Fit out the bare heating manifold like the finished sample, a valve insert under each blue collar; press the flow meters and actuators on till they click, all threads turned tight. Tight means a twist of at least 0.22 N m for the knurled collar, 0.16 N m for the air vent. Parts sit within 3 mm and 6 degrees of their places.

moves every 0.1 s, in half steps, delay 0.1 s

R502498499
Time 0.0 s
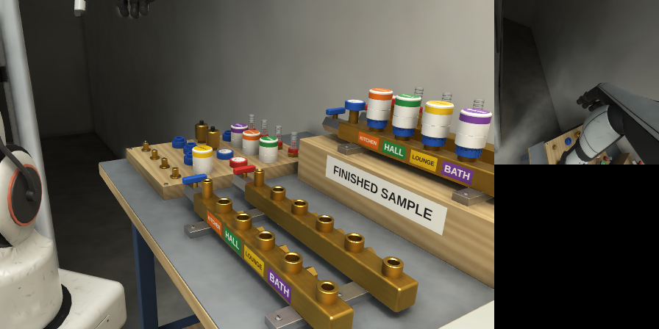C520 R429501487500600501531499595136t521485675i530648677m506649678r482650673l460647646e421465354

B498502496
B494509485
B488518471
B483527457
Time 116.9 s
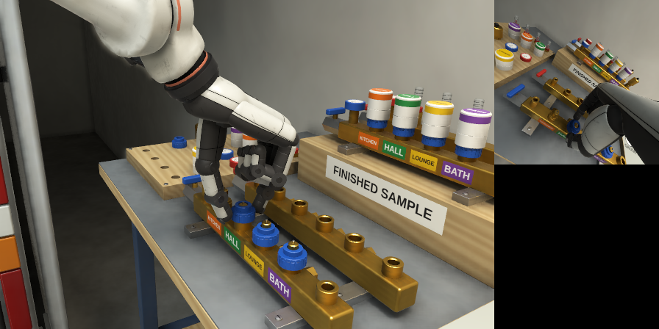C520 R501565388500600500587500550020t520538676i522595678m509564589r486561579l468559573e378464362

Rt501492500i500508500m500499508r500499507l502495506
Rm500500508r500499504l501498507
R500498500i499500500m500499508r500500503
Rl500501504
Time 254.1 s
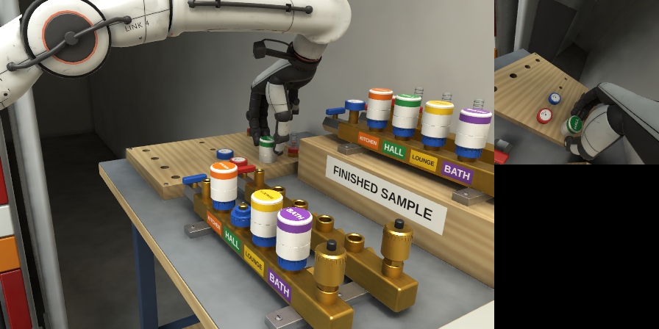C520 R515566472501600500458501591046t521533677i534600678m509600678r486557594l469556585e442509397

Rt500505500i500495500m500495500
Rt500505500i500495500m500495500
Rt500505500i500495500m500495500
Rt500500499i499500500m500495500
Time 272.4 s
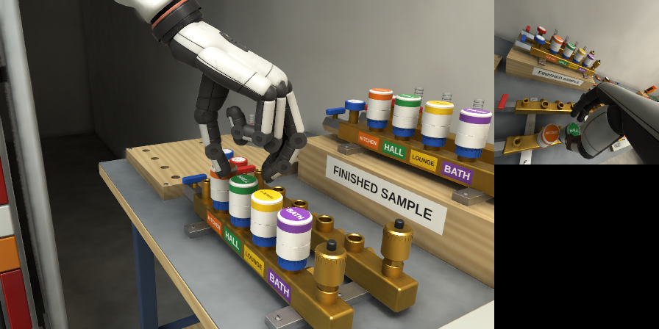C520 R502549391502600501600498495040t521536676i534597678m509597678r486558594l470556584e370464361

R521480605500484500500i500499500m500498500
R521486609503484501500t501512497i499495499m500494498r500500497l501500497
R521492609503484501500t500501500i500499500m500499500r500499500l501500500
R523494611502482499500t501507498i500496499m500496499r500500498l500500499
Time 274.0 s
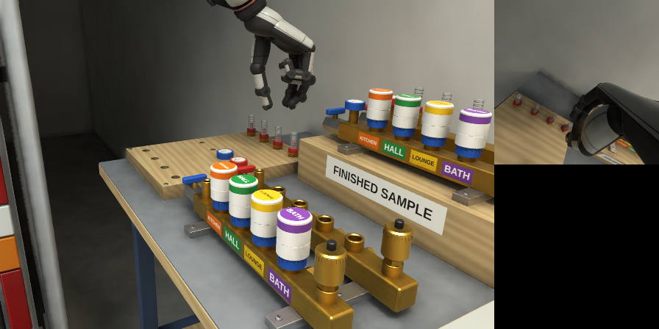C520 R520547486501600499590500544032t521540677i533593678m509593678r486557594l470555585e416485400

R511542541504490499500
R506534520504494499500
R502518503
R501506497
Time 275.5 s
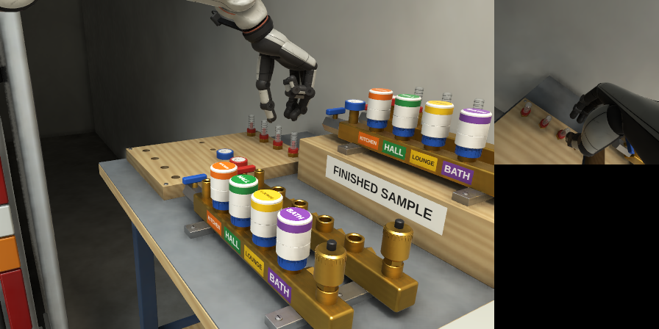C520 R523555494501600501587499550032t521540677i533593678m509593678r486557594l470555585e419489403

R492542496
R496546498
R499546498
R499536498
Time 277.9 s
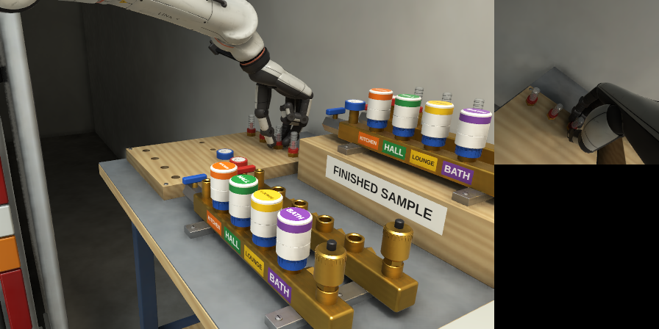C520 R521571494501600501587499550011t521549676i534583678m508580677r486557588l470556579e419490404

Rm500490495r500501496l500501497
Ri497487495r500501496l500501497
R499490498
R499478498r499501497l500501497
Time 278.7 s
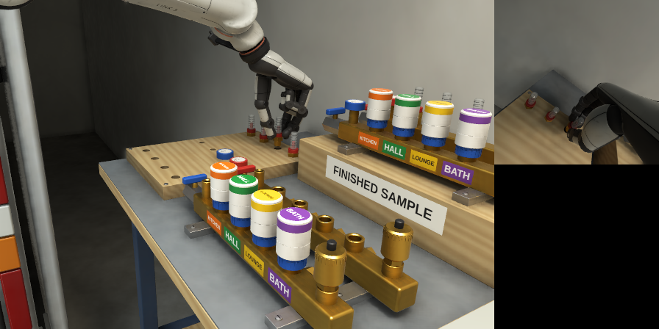C520 R521563493502600501587498550011t522549676i534583678m509580677r486559580l469559573e418487402

R496452423r500502499
R496462406t501524492i498486495
R494478395t502527490i497485494m499488494
R493486391t502530488i497483494m499486493
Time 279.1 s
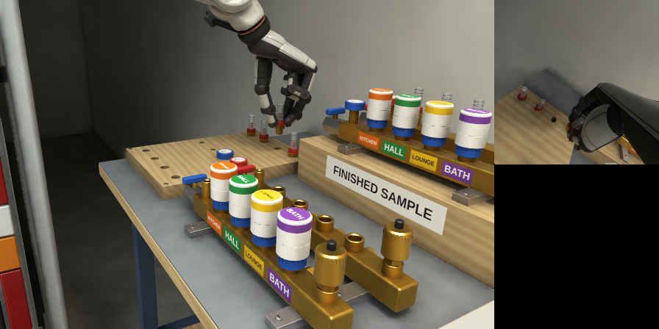C520 R521555479502600501587498550011t521549676i534583678m509580677r486561580l469559572e413480393

R494492392t503532488
R496496391
R496498391i496482493
R500498391
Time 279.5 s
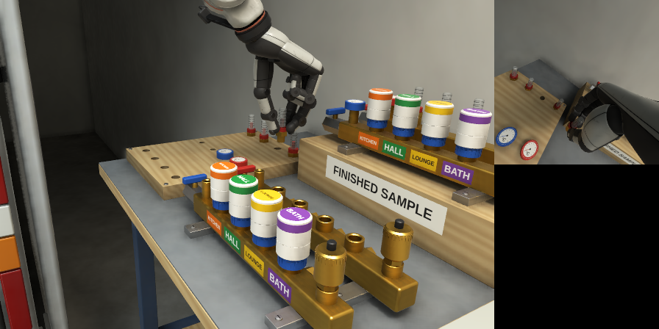C520 R520553456502600501587498550011t521549676i535583678m509580677r486561580l469559572e405472381

R506498392
R509500392
R512500394
R518498395
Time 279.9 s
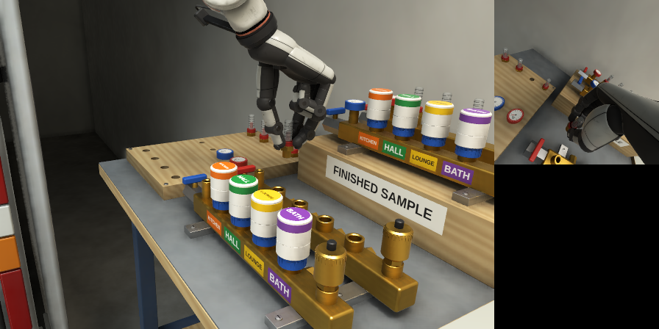C520 R521553430502600501587498550011t521549676i535583678m509580677r486561580l469559572e399469371

R524496396
R526498397
R529500398
R532500398
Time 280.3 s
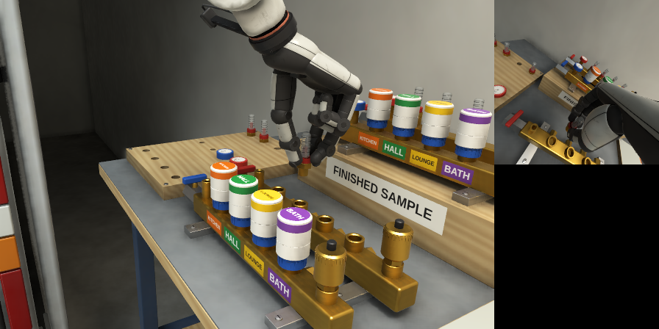C520 R527553407502600501587498550011t521549676i535583678m509580677r486561580l469559572e401469366

R532500398
R532502398
R529506408
R523508421
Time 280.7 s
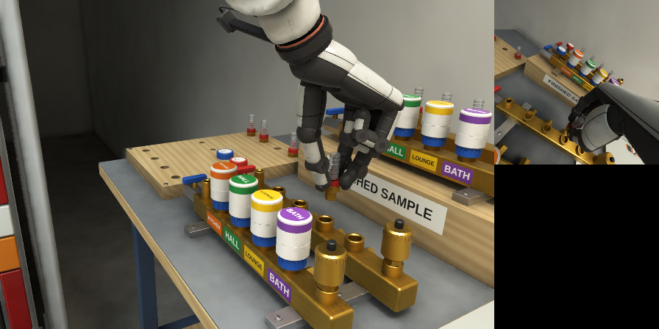C520 R534554385501600501587498550011t521549676i535583678m509580677r486561580l469559572e407471361

R518512442
R513516459
R505514479
R499506491t502528489i496483493m499487493
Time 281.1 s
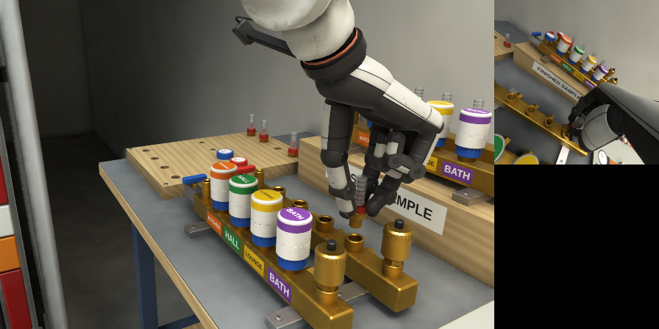C520 R538557375501600501587499550011t521549676i535583678m509580677r486561580l469559572e410472359

Rt501521493i497487495m499490495r500500499
hold
hold
hold
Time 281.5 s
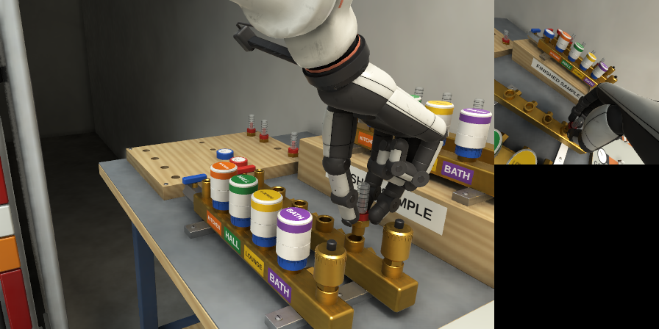C520 R539558373501600500587499550011t521549676i534583678m508580677r486561579l469559572e411472359

hold
R497498502
hold
hold
hold
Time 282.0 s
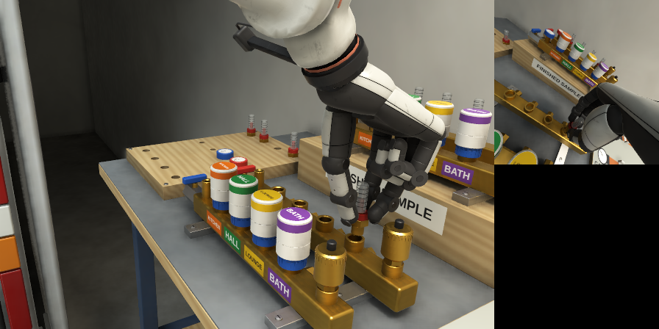C520 R538558374501600500587499550011t521549676i534583678m508580677r486561579l469559572e411472359

R497500499
R496504501
R494508502
R496510501
R497510499
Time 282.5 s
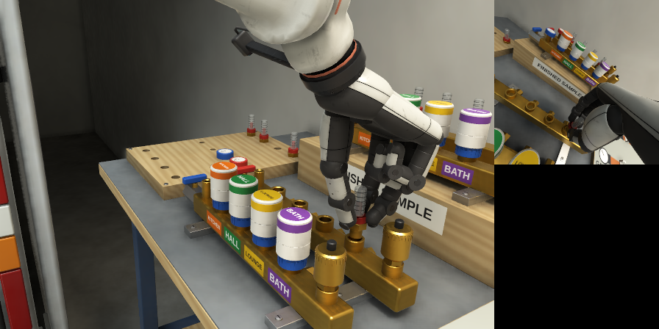C520 R538559374501600500587499550011t521549676i534583678m508580677r486561579l469559572e410472359

R497510499
R497508499
R498508501
R498510501
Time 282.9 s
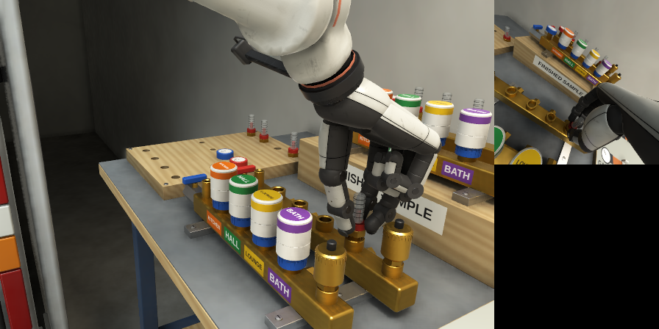C520 R538562374501600500587499550011t521548676i534582678m508579677r486561579l469559572e411473359

R498510501
R498510501t502524492i497486495
R498516501t503527490i496485494m500489495
R498520501t503531488i496483493m500487494
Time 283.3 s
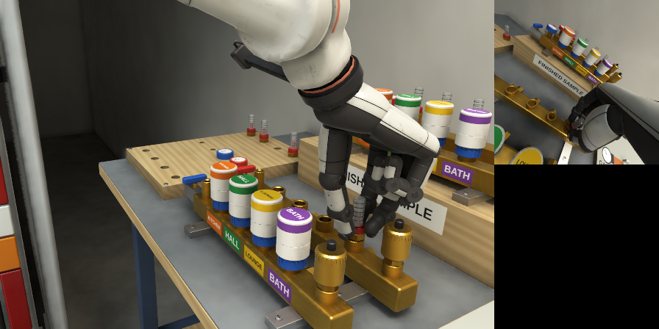C520 R538563374502600500587498549011t521548676i534582677m508579677r486561579l469559572e411473359

R498524501t503532488
R498528501t504534487i497485495
R498532501
R498538501
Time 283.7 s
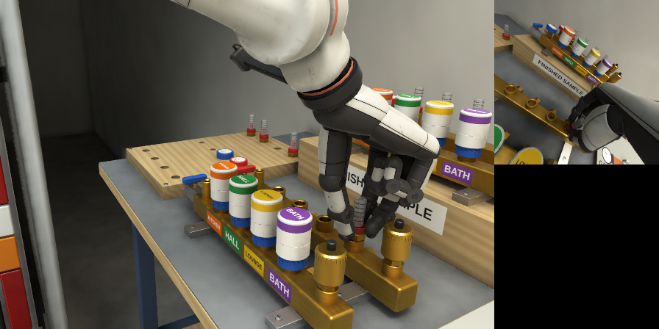C520 R538563374503600500587498549011t521548676i534582677m509579677r486561579l469559572e411473359

R497542502
R498544501
R498548501
R503500501500500500500
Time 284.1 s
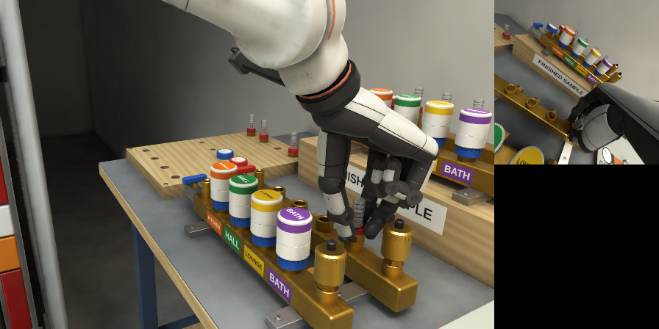C520 R538564374503600500587497549011t520548676i534581677m509579676r486561579l469559572e411473359

R501500502499500503500
hold
hold
hold
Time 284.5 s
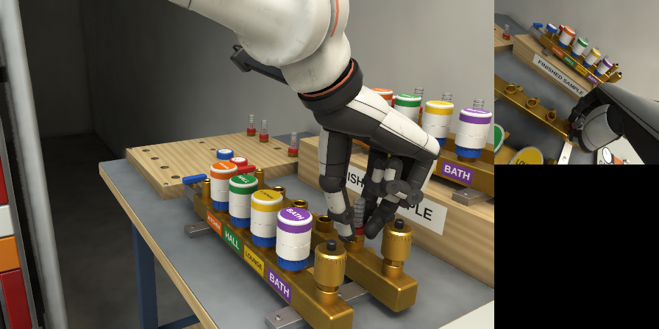C520 R538563374502600500587498549011t520548676i534581678m509579677r486561579l469559572e411473359

hold
R497502502501500502500
Rt503526491i498489496m499490495
Rt501509498i499496499m500496499
Rt500499500i500501500m500501500
Rt500499500
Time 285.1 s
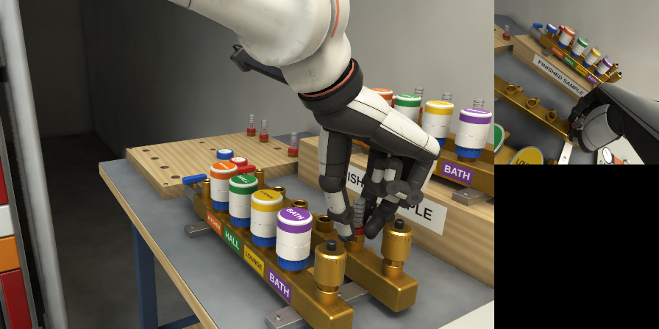C520 R538563374502600501587498549012t520547677i534582678m509579677r486561579l469559572e411473359

Rt500499500i500502500m500502500
Rt500498500i500502500m500503500
R498500501t501495500i500506500m500508501r500499502l500499502
R498498501t501493500i499508500m500513501
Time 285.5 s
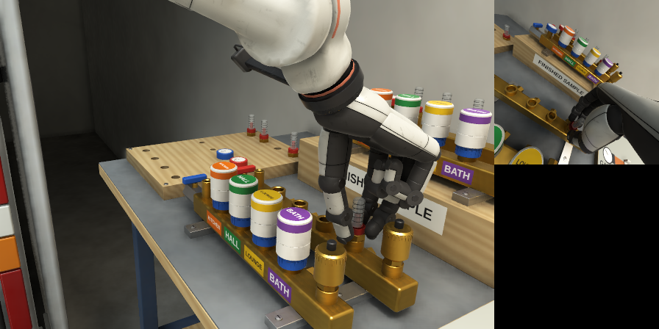C520 R538564374502600501587498549017t520545677i534584678m509581677r486561579l469559572e411473359

Rt501496500r500497508l501498507
Rt501500500m500504500r500498506l501498505
R497494499r500496506l501497505
R497480499r500498505l501498504
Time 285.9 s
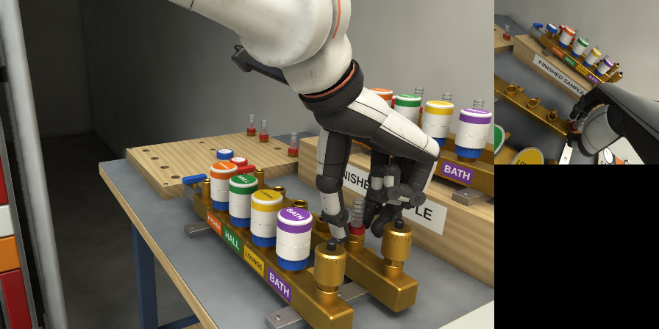C520 R538564374501600501587498549031t521540677i533592678m509593678r486558587l469556579e411473359

R497460499m500499500
R497444499r500500503l501500502
R497442502t500499500i500501500m500501500r500501502l500501502
R495452518498498501500r500501502
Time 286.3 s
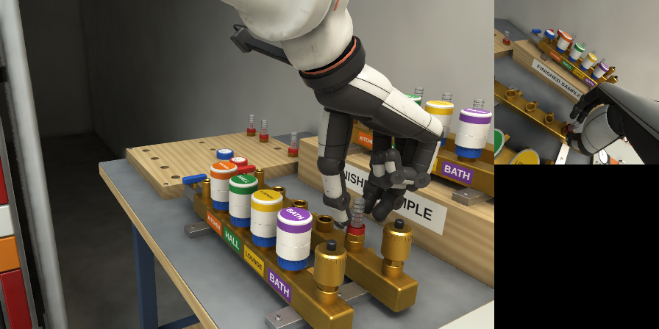C520 R538556374502600501587498549030t521540677i533592678m509592678r486556591l470554582e410472359

R492466537l500501502
R486476565500496500500
R482482590500492500500
R479490604500492500500
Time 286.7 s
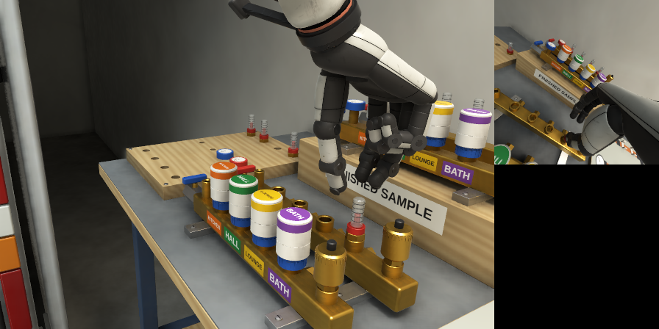C520 R536548382501600500586499551032t521540677i533593678m509593678r486557593l470556584e407471361

R481492610500492500500
R480494613500492500500
R479496611502492499500
R478498612502492499500
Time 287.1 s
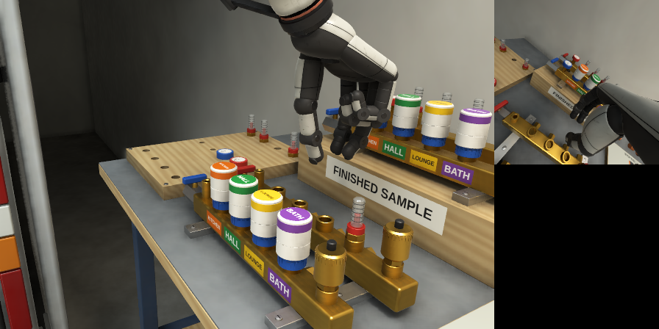C520 R532547405501600500583499556032t521540677i533593678m509593678r486557593l470556585e406470367

R478498612502490499500
R479498611502490499500
R481498610502492499500
R479498611503492501500
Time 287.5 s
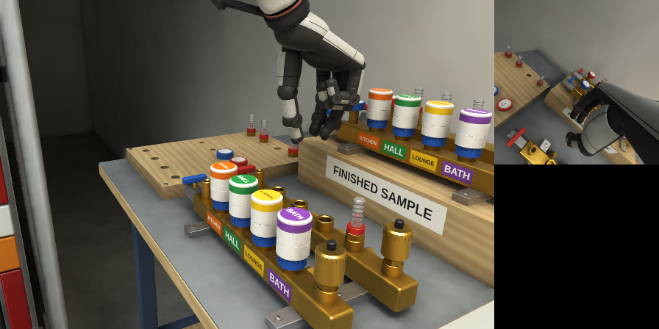C520 R528547432502600500578499562032t521540677i533593678m509593678r486557593l470556585e407472374

R479498611503492501500
R480498608502492499500
R479498611502492499500
R479498611502492499500
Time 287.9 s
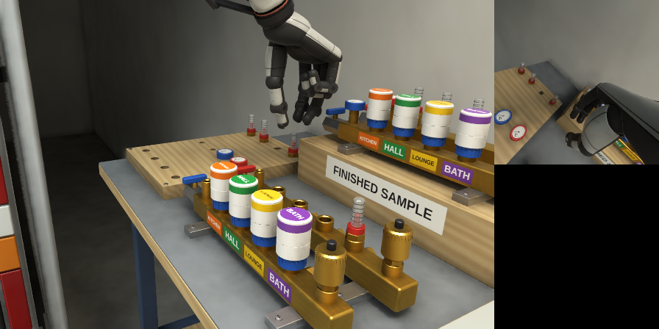C520 R523547457501600500575499567032t521540677i533593678m509593678r486557593l470556585e411476383

R479500611502492499500
R480502608502490499500
R480504608502490499500
R480508608503492501500
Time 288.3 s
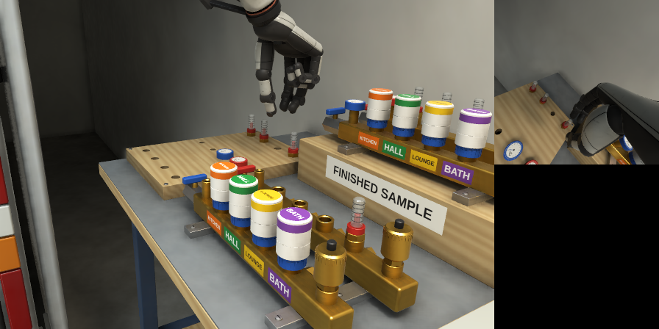C520 R519547478501600499571500571032t521540677i533593678m509593678r486557593l470556585e415480391

R482514605503492501500
R484522593502494499500
R488530574502494499500
R491532547
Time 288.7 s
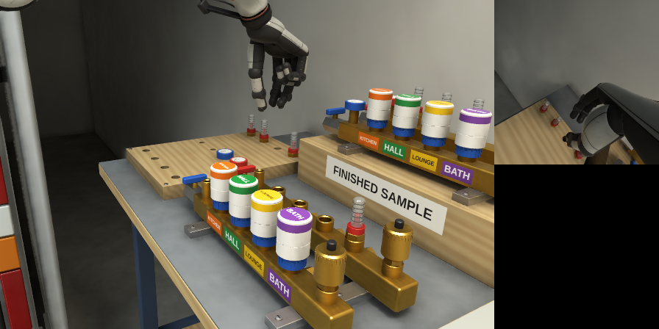C520 R515551503501600499566500575032t521540677i533593678m509593678r486557593l470556585e421493406

R497530524503498498500
R499516506503498498500
hold
hold
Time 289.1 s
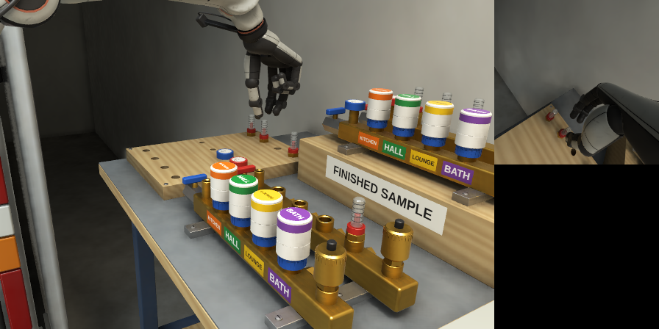C520 R514557508501600500565499576032t521540677i533593678m509593678r486557593l470556585e421494408

R501498497
R501502497
R497512495
R495526493
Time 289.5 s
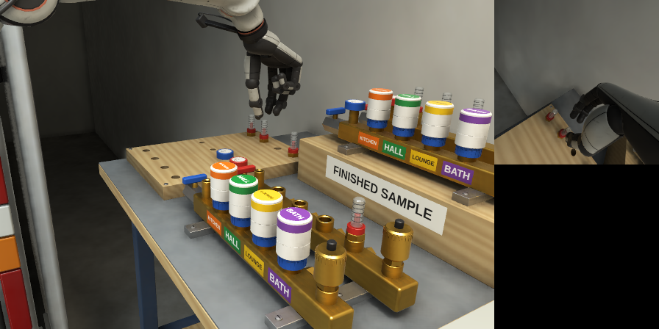C520 R514557508502600500564499576032t521540677i533593678m509593678r486557593l470556585e421494407

R497536495
R499542496
R499540498
R499534498
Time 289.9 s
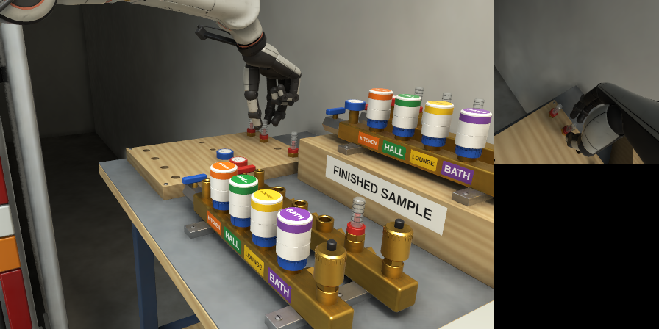C520 R514564507501600500564499576032t521540677i533593678m509593678r486557593l470556585e421493407

R499526498
R501518497
R501508497
hold
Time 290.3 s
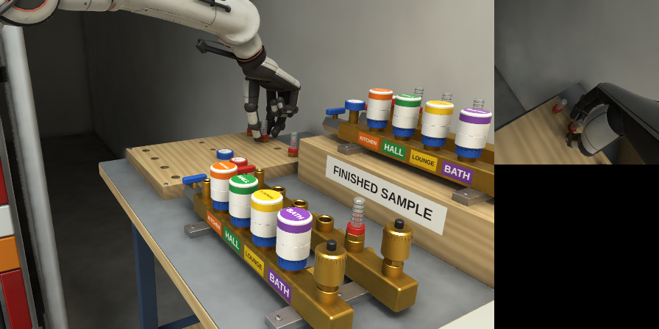C520 R514571508502600500564499576032t521540677i533593678m509593678r486557593l470556585e421494408

hold
Rt500504500i500498500m500498500
Rt500506500i500495500m500495500
hold
Rt500505500i500495500m500495500
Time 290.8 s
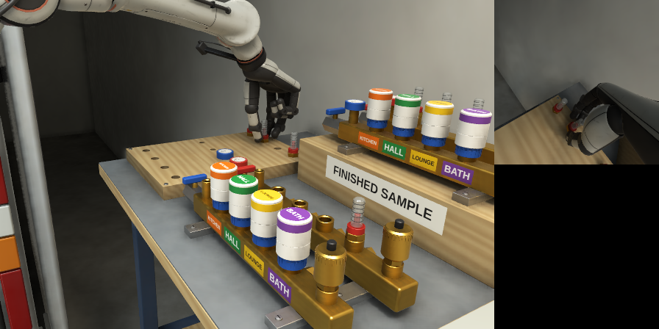C520 R514571507502600500565499576027t521543677i533591678m509591678r486557593l470556585e421494408

Rt500505500i500495500m500495500
Rt500499500i500495500m500495500
Ri500495500m500495500
Ri500499500m500495500
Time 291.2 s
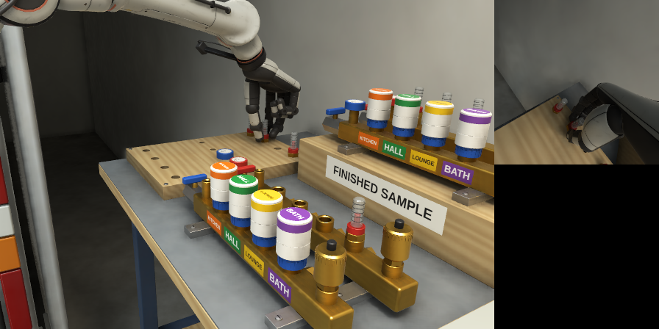C520 R514571507502600500565499576017t521546677i534585678m509585678r486557593l470556585e421494407

Ri500501500m500495500
Rm500495500
Rt501508498i500496499m500498499
Rt501517496i499492498m499496497r500501497l500500497
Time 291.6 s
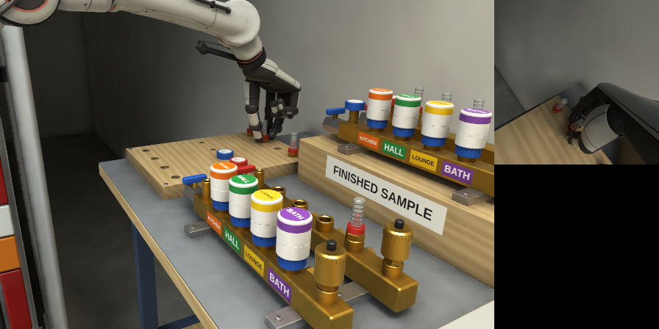C520 R514571508502600500564499576017t521543677i534584678m509579678r486557593l470556585e421494408

Rt502523493i498490496m499492495r500500496l501501496
Rt502524492i498489496m499490495r500500496
Ri498488496m500489495r500500496l501501496
Rr500500496
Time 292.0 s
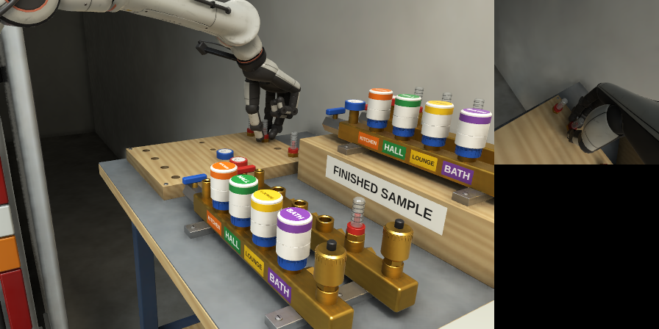C520 R514571507502600500565499576012t521548676i534582678m509580677r486557589l470557581e421494408

Rr500501496l500501497
Rr499501496l500501497
hold
R498498497r500501496l500501497
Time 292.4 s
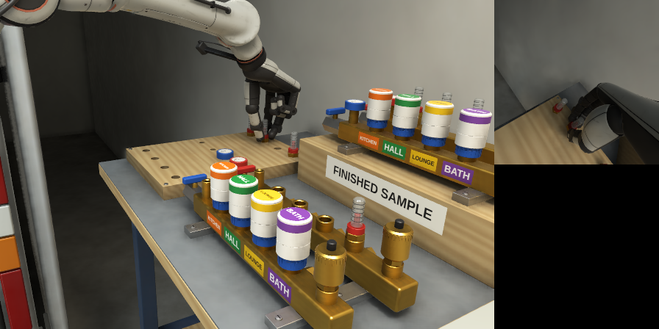C520 R514571507502600500565499576012t521548676i534582678m509580678r486558584l470558576e421494408

R499498496
R499498496r500501497l500501497
Rr499502498
hold
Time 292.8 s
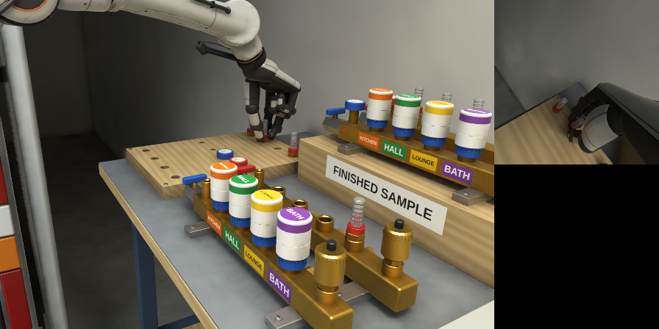C520 R514571507502600500565499576012t521548676i534582678m509580678r486559580l469559573e421494407

hold
R499484498
R498468497
R499452491t503524492i497486495m499488494r500501500
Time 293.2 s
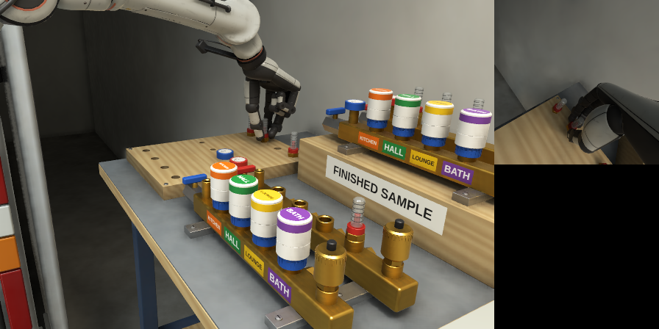C520 R514569507502600500565499576012t521548676i534582678m509580678r486560579l469559572e421494407

R501444480t503522493i497487495m499489494
R506444452t504525492i496486495m499487494
R510450423t504529490i496484494m498486493
R513462402t505532487i496483493m498485492
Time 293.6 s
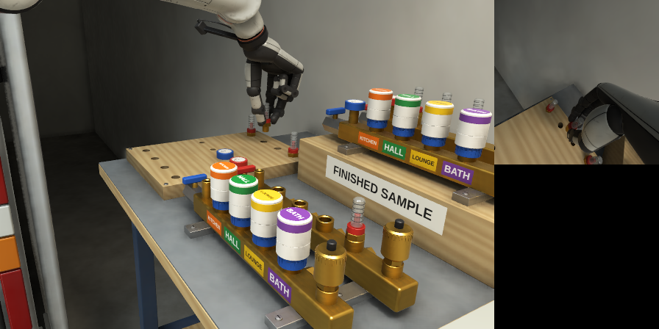C520 R515557498502600501565498576011t521548676i534582678m509579677r486561580l469559572e418487401

R515472391499500503500t505532488
R514482386i496482493m500486493
R516490385
R514494383
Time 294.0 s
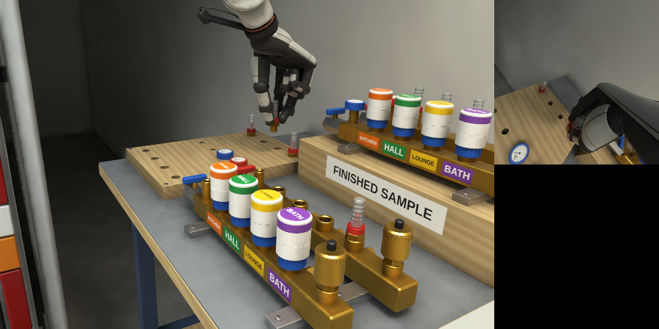C520 R518553477502600501565498576010t521549676i534582678m508578677r486561580l469559572e415481391

R513498384
R514498386
R514498386
R516498385
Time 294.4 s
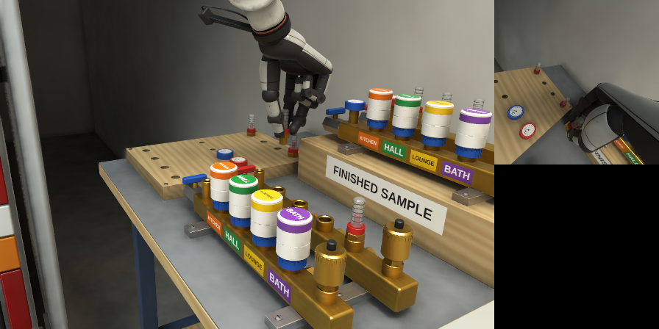C520 R522553453502600501565498576010t521549676i534582678m509578677r486561580l469559572e411475381

R514500386
R514500386
R514500386
R514500386
